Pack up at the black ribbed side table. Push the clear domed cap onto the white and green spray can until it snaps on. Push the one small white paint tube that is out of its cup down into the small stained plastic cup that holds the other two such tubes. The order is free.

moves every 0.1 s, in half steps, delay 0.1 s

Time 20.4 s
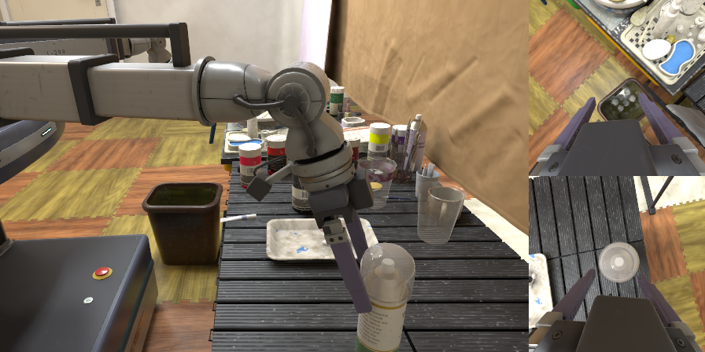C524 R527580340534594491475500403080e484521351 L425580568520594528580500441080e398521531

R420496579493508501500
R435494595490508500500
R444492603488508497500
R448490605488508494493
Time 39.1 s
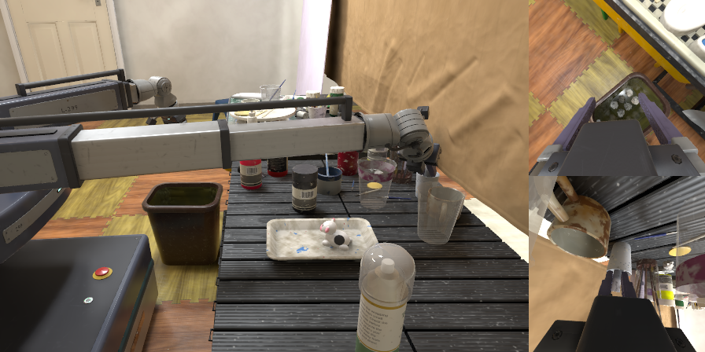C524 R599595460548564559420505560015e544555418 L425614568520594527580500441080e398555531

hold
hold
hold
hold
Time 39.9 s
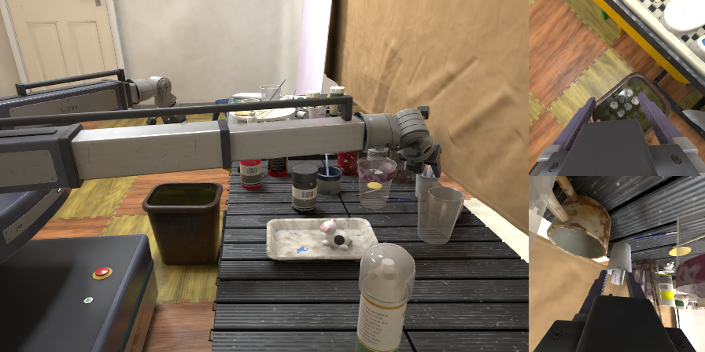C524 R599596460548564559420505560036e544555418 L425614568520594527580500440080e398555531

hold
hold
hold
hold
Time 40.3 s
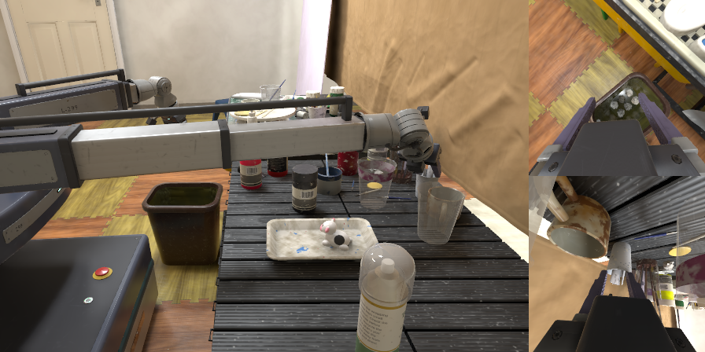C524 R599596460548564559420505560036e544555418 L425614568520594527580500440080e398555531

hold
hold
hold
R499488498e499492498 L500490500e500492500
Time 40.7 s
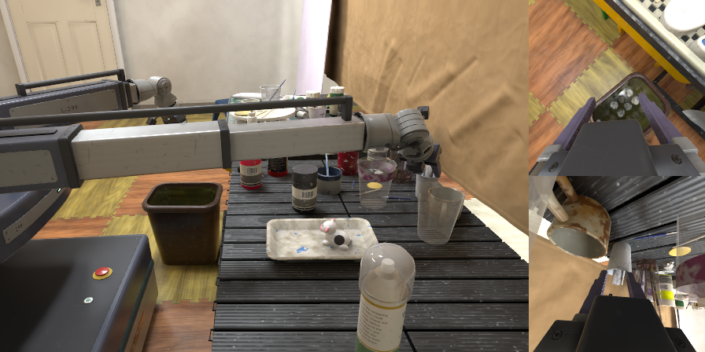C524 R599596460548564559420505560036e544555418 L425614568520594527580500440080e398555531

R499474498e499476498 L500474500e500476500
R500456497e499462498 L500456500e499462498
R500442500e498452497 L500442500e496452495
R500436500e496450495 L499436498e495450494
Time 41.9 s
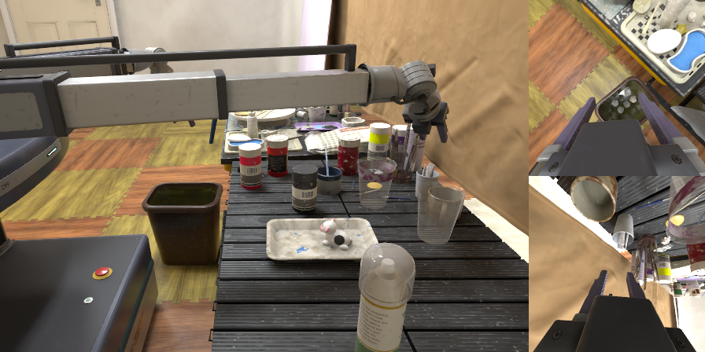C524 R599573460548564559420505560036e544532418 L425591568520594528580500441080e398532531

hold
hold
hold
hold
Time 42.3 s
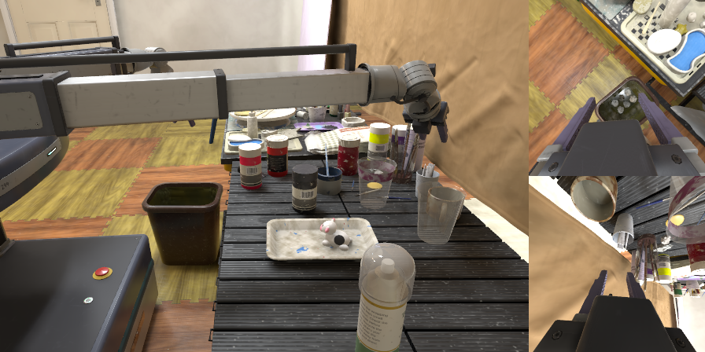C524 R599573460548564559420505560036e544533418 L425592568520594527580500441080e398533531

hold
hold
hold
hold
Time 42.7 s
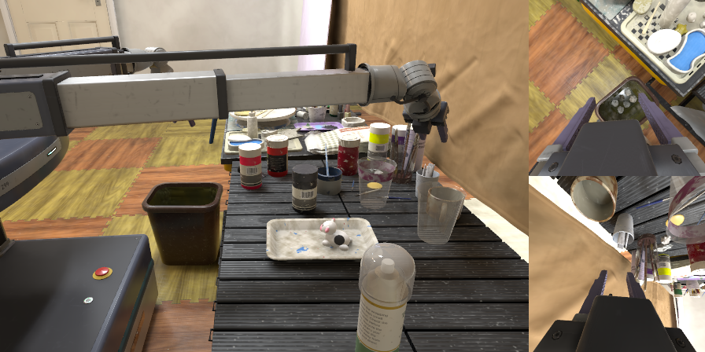C524 R599573460548564559420505560036e544533418 L425592568520594528580500441080e398533531

done
